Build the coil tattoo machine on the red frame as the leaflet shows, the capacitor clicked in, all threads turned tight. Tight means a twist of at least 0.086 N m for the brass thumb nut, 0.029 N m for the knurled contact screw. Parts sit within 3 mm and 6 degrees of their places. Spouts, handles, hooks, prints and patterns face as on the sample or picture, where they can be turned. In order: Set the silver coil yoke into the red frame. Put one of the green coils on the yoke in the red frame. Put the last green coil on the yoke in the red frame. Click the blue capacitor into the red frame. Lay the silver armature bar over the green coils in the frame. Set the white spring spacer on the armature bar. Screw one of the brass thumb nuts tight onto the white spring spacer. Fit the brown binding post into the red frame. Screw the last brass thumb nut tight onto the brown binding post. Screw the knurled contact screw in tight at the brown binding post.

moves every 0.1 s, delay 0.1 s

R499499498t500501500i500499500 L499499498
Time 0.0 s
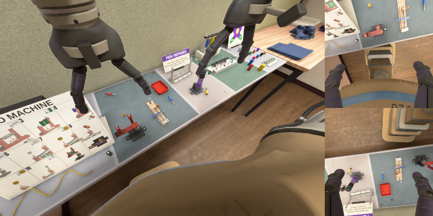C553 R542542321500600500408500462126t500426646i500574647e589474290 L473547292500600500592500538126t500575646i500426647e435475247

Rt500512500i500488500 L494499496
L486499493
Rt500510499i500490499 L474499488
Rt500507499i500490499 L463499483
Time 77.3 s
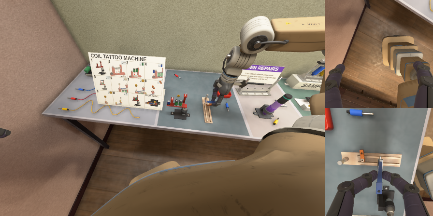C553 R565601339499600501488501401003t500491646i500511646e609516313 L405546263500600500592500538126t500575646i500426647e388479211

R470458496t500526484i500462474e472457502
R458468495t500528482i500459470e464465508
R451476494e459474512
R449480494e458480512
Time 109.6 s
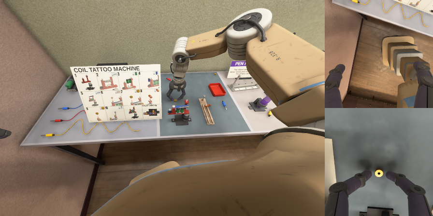C553 R521628362500600500599500513026t500478646i500521647e557531332 L406547263500600500592500538126t500575646i500426647e389479210

R500501498
hold
R501500499
Rt500505500i500495500
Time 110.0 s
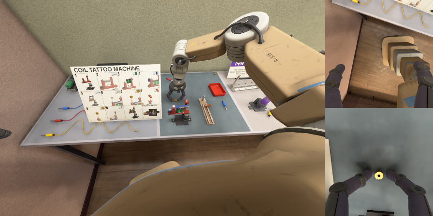C553 R521629362500600500599500513026t500479646i500521647e557531332 L406547263500600500592500538126t500575646i500426647e389479211

hold
Rt500505500i500495500
Rt500505500i500495500
Rt500505500i500495500
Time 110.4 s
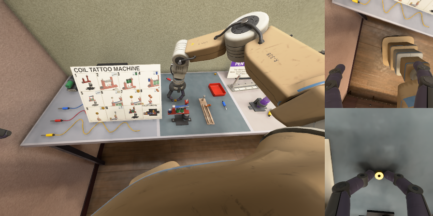C553 R520629362500600500599500513015t500484646i500516647e557531332 L406547263500600500592500538126t500575646i500426647e389479211

Rt500505500i500495500
Rt500504498i500494497
Rt500508496i500487494
Rt500511495i500482492
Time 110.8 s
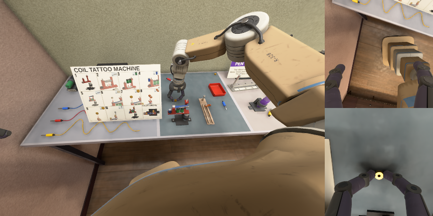C553 R520629362500600500599500513012t500486646i500514646e557531332 L406547263500600500592500538126t500575646i500426647e389479211

Ri500484493
Rt500512495
hold
hold
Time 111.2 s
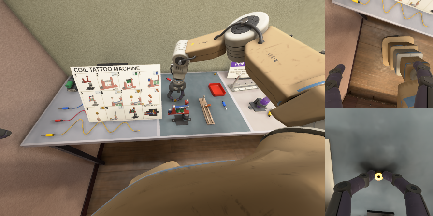C553 R520629362500600500599500513010t500486645i500513646e557531332 L406547263500600500592500538126t500575646i500426647e389479211

R501490498
R501478498
R501462499t500509496i500487495
R502451499t500506498i500492497
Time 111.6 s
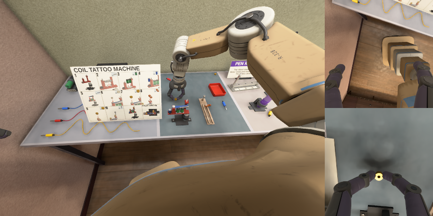C553 R521622362500600500599500513010t500486645i500514646e559526331 L406547263500600500592500538126t500575646i500426647e389479210

R501443499t500505498i500493498
R500441499t500506498i500491497
R501440499t500508497i500488496 L501499499
R501440498t500509497i500486495
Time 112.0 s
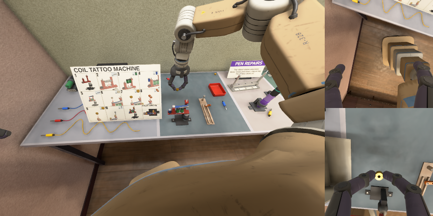C553 R521599362500600501599500513011t500486646i500514646e561512329 L406547263500600500592500538126t500575646i500426647e389479211

R500440498499499500500t500510496i500485494e491465485
R500443497499496500500t500511495i500483492e487464482
R500446494500483500500i500483493
R499452487500470499500
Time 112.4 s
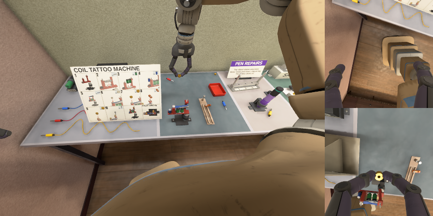C553 R520575361499600500597501523010t500487645i500514646e559497321 L406547263500600500592500538126t500575646i500426647e389479211

R496465476500463499500t500511496
R493475465500461500500t500510496i500485494
R492489455500462500500t500511496i500483493
R490497447499461500500
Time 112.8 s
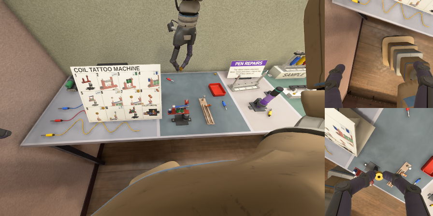C553 R518565349500600501572500569010t500487646i500514646e563488315 L406547263500600500592500538126t500575646i500426647e389479211

R489504445499462500500
R489508446499462500500
R492520457499462500500
R494532471499465500500
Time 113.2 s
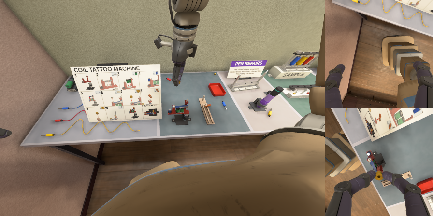C553 R514569328500600501526499597010t500487646i500514646e566486313 L406547263500600500592500538126t500575646i500426647e389479211

R497541485499477501500
R499544494499490501500
R501536499
R501524499
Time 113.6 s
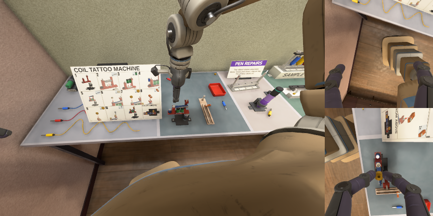C553 R512585325500600500505500600010t500487646i500514646e563493319 L406547263500600500592500538126t500575646i500426647e389479211

R501512498
Rt500508497i500488496
R501499499t500505498i500493497
hold
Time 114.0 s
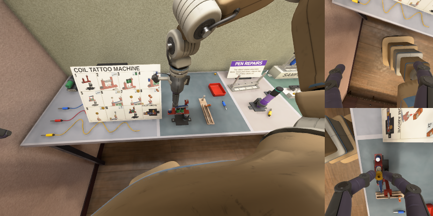C553 R513589324500600500505500600011t500486646i500514646e563495321 L406547263500600500592500538126t500575646i500426647e389479211

Ri500492497
R500500499
R499502498
R499503498
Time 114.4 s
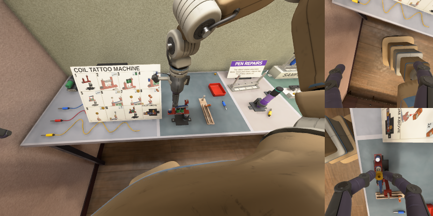C553 R512589324500600500505500600011t500486646i500514646e562496321 L406547263500600500592500538126t500575646i500426647e389479211

R500503499
R501503499
R501503499
R501502499
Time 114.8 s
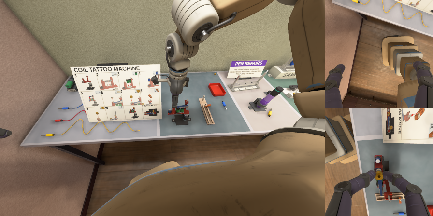C553 R512591324500600500505500600011t500486646i500514646e562497321 L406547263500600500592500538126t500575646i500426647e389479211

R501502499
hold
Ri500491497
hold
Rt500507497i500490496
Rt500509497i500488496
Rt500510496i500486495
R502500499500503500500t500512495i500484493
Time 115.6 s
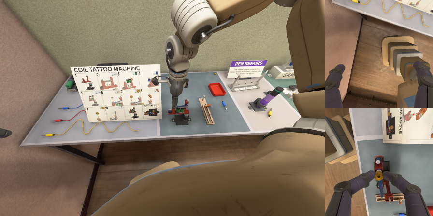C553 R512592324500600500505500600011t500486646i500514646e562497322 L406547263500600500592500538126t500575646i500426647e389479211

R502500500500522500500i500483493
R502499500500543500500
R502499500500555500500
R502500500500557500500
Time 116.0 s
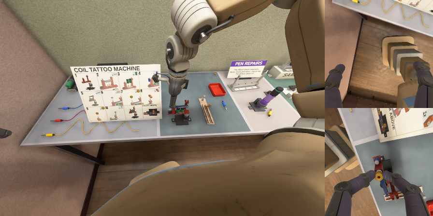C553 R512592325500600500544500590010t500487646i500513646e562499323 L406547263500600500592500538126t500575646i500426647e389479211

R503500500500557500500e501506503
R503499499500556500500
R503499499500558500500
R502500499500557500500
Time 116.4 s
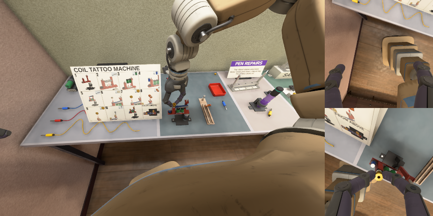C553 R513592325500600500595500530010t500487646i500513646e563501324 L406547263500600500592500538126t500575646i500426647e389479211

R502499498500557500500e500505502
R502499498500558500500
R502499498500558500500
R501500498500557500500e499500501
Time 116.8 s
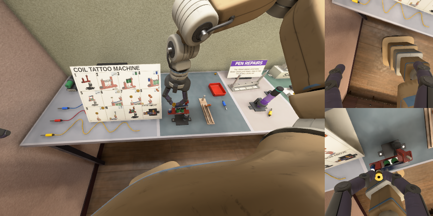C553 R513591325500600500588500452010t500487646i500513646e564503325 L406546263500600500592500538126t500575646i500426647e389479211

R501499498500558500500e498495498
R500499497500557500500
R500499498500558501500
R500499498500557501500e500503501
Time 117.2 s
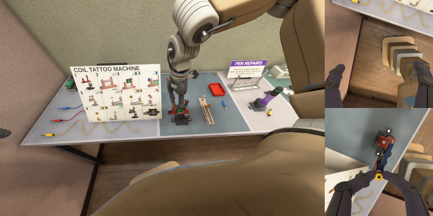C553 R513592324500600500525500403010t500487646i500513646e564503325 L406547263500600500592500538126t500575646i500426647e389479211

R500499498500558500500e498496498
R499499498500557500500
R499499499500558500500e498502501
R499500499500558501500
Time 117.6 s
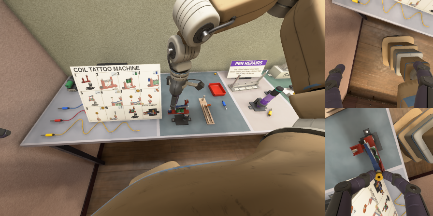C553 R513592324500600500447500415010t500487646i500513646e564503325 L406546263500600500592500538126t500575646i500426647e389479211

R499499499500558500500e498499500
R499499499500558500500e497496498
R499499500500558500500
R499499500500558501500
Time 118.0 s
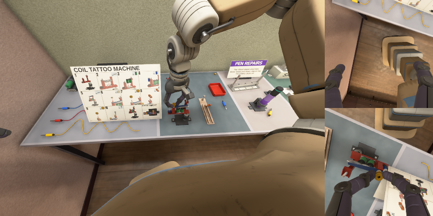C553 R513592324500600500402500480010t500487646i500513646e563502325 L406546263500600500592500538126t500575646i500426647e389479211

R499499501500557501500e499504502
R500500501500558500500
R500500501500558500500e497500500
R500499501500554500500e498498499
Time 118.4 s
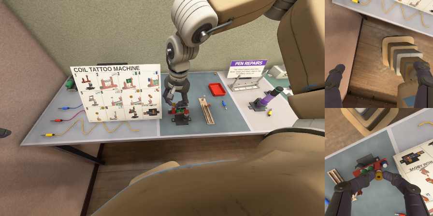C553 R512592324500600500418500558010t500487646i500513646e563504326 L406547263500600500592500538126t500575646i500426647e389479211

R501499501501535500500
hold
hold
R502499500500500500500
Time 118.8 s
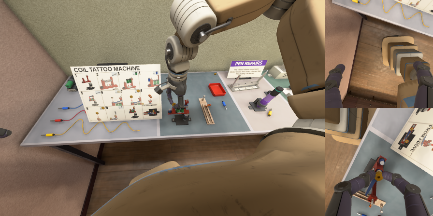C553 R512592324500600500449500586010t500487646i500513646e563503325 L406547263500600500592500538126t500575646i500426647e389479211

Rt500509496i500488495
R502499500500499500500t500503499i500496499
R502498500500497500500t500499500i500501500
R503497500500495500500t500497500i500503500
R503497500500491500500t500495500i500505500
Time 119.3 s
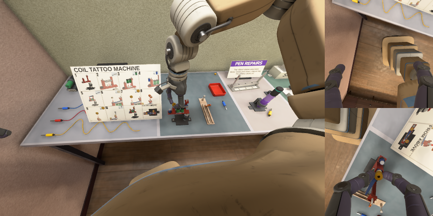C553 R512592324500600500446500584015t500484646i500515647e563503325 L406547263500600500592500538126t500575646i500426647e389479211

R502497500500475500500t500494500i500506500
R501497500500462500500e499494497
R498497502500470500500t500498500
R495498502500485500500i500501500
